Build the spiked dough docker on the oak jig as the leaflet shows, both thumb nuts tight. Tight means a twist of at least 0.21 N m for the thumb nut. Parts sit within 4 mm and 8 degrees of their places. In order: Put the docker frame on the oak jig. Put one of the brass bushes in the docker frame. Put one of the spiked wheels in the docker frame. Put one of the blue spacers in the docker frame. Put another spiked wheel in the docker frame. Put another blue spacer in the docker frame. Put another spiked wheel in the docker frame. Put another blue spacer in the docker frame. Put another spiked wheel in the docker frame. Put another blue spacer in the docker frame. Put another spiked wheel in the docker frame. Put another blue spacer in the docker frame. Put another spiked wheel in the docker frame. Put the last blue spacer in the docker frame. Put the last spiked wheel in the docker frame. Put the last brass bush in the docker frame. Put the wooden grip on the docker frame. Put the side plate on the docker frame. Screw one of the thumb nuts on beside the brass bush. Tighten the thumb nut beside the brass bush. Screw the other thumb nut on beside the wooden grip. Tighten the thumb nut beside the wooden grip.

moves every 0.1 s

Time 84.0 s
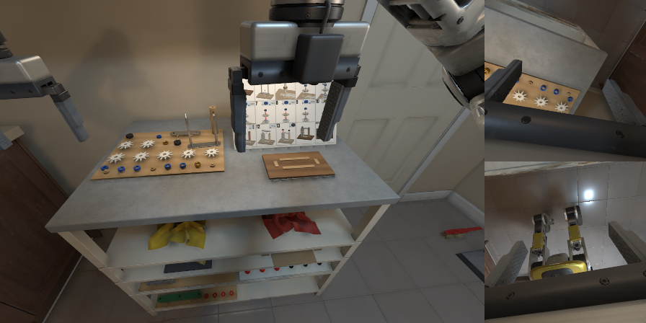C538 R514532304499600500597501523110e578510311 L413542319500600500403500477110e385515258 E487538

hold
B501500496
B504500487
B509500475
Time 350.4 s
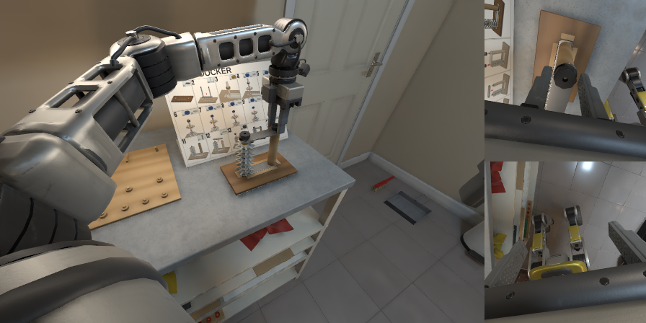C540 R565533269499600500582501443110e614510227 L524565366500600500554500416036e458518336 E535540

L500500500500449500500
L500500500500449500500
L500500500500449500500
L500500500500449500500e500494499
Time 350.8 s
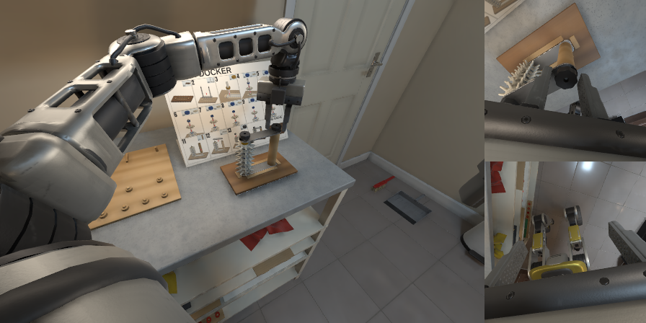C540 R565533269499600500582501443110e614510227 L524565366500600500598500479036e458518336 E535540

L500500500500454500500
L500500500500473500500
L500500500500491500500
hold
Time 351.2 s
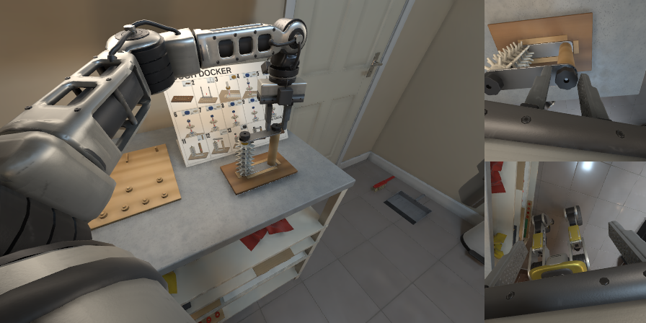C540 R565533269500600500582501443110e614510227 L524565366500600500599500513036e458516336 E535540

hold
L500500500500501500481
hold
hold
hold
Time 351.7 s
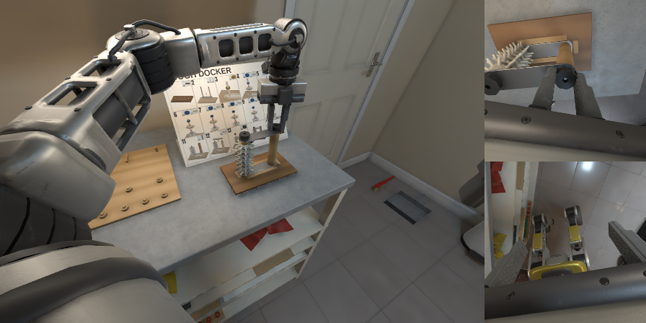C540 R565533269499600500582501443110e614510227 L524565366500600500599500512025e458516336 E535540

L499500499500505500500
L499500499500524500500
L499500500500542500500
L499500500500550501500
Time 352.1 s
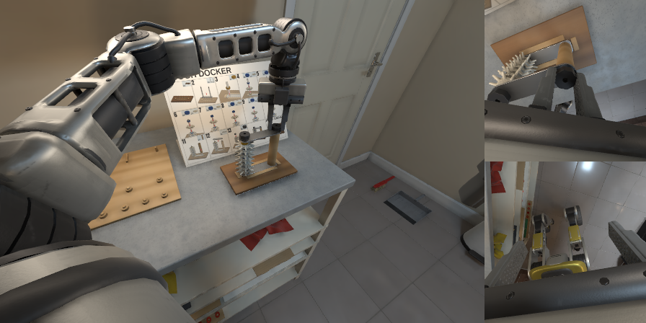C540 R565533269499600500582501443110e614510227 L524565366500600500598500478025e458517336 E535540

L499500500500551501500
L499500500500551500500
L499500500500551500500
L500500500500551500500
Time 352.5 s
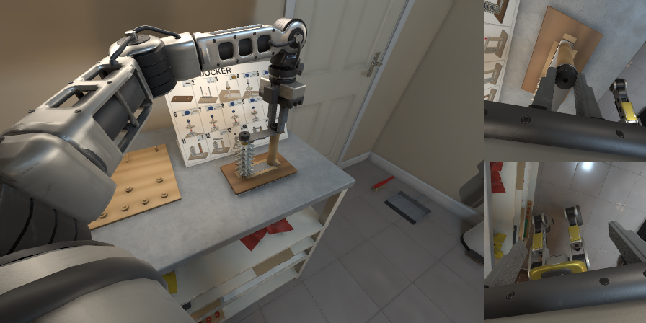C540 R565533269499600500582501443110e614510227 L524565366500600500562500421025e458518336 E535540

L500500500500551500500
L500500499500551500500
L500500499500551500500
L499500500500551500500e500498500
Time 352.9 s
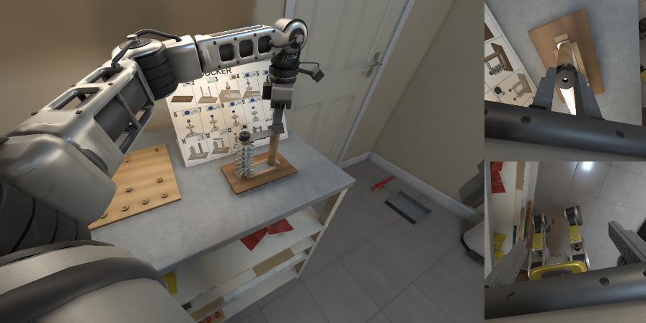C540 R565533269499600500582501443110e614510227 L524565366500600500478500402025e459519336 E535540

L499500500500551500500
L499500500500551500500
L500500499500551500500
L500500499500551500500
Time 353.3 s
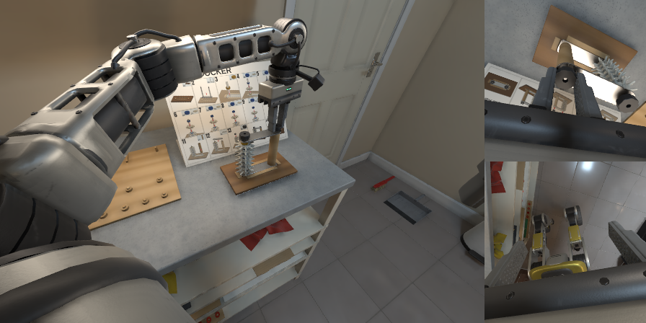C540 R565533269499600500582501443110e614510227 L524565366500600500416500446025e458519336 E535540

L499500499500551500500
L499500500500551500500
L499501500500551501500
L500501500500552501500
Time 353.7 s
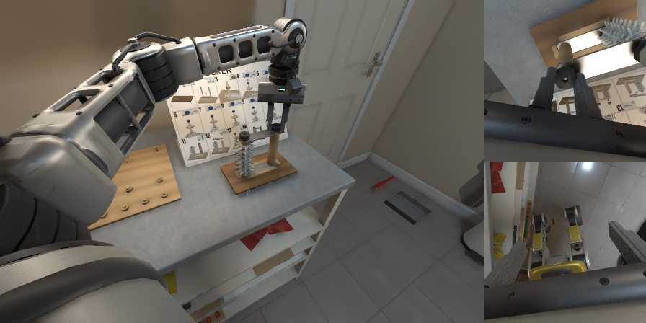C540 R565533269499600500582501443110e614510227 L524565366500600500402500521025e458520337 E535540

L499501499500547501500
L499500499500528500500
hold
hold
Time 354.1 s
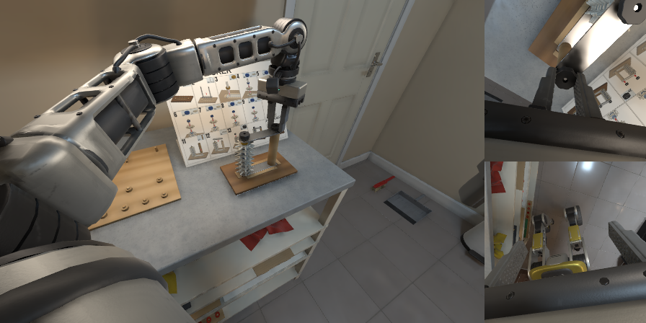C540 R565533269499600500582501443110e614510227 L524565366500600500420500560025e458521337 E535540

L499501500500502501519
hold
L500500500
L500493500
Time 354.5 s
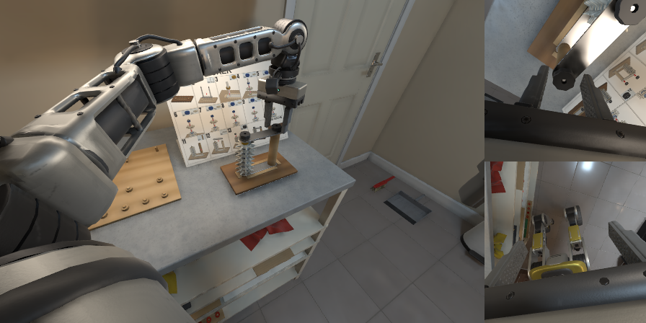C540 R565533269500600500582501443110e614510227 L524565366500600500421500561044e459521337 E535540

L500484500
L500475498
L498468496
L493465490e494482496
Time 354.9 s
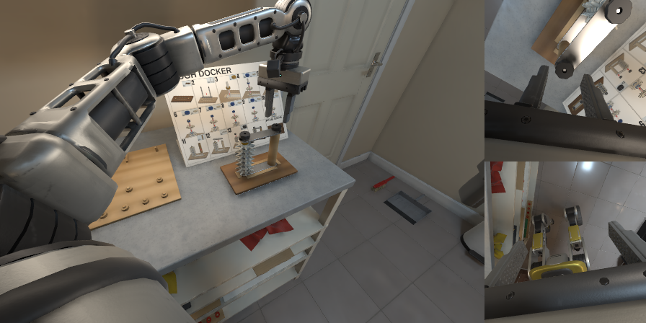C540 R565533269499600500582501443110e614510227 L524557365500600500421499562044e460517336 E535540

L488465482e487481496
L483473475e478481495
L481483471e473487495
L483492474e478495497
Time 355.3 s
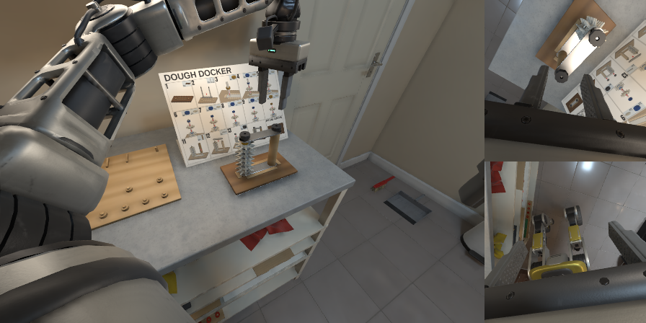C540 R565533269499600500582501443110e614510227 L517543355500600501421499562044e451509334 E535540

L487497481e482497497
L492500489499500500500e489497498
L497500495
hold
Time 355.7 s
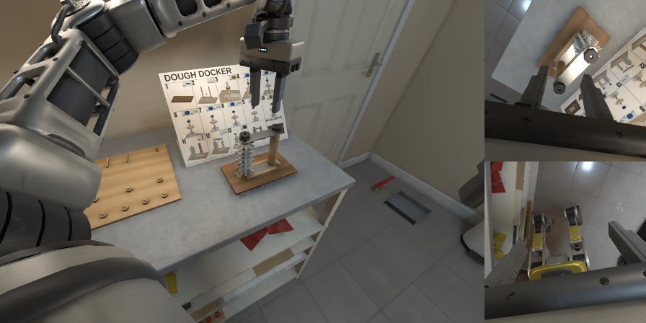C540 R565533269500600500582501443110e614510227 L513542349500600500421500561044e446508333 E535540

hold
hold
hold
hold
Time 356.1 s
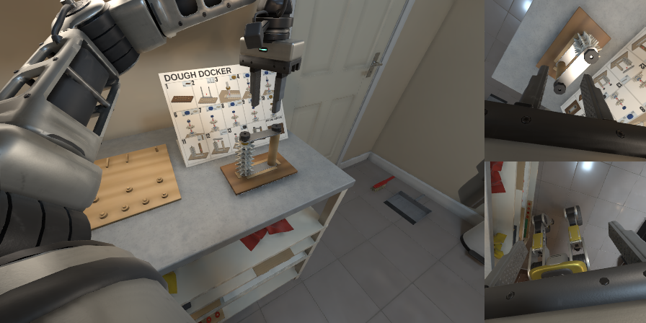C540 R565533269499600500582501443110e614510227 L513542349500600500421500561044e446508333 E535540

hold
hold
hold
hold
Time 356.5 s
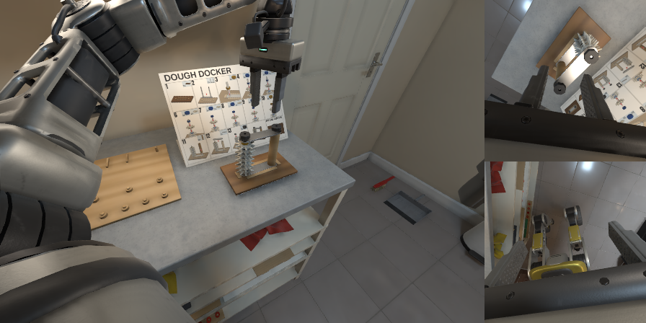C540 R565533269499600500582501443110e614510227 L513542349500600500421500561044e446508333 E535540

done
